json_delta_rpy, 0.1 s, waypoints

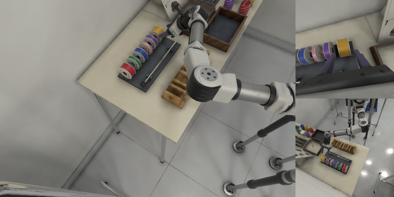R 845 -246 103, 67 -11 -73, -15 -99 1, 61. Camera 574 469 894, 22 -38 -90, -91 -42 -5

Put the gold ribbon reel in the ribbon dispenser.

{"arm": {"position": {"x": 15.8, "y": -1.0, "z": -15.6}, "rotation": {"roll": 0.0, "pitch": 0.0, "yaw": 0.1}}}
